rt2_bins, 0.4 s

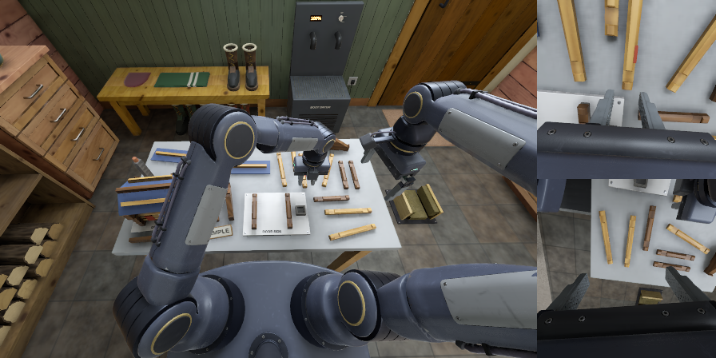R 342 -292 242, 0 0 -100, 97 22 0, 110. L 455 -150 49, 0 1 -100, 0 -100 -1, 35. Base. Camera 43 -3 694, 55 -1 -83, -2 -100 0

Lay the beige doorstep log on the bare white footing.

0 128 128 128 128 128 128 0 128 127 120 128 128 128 173 128 128 128
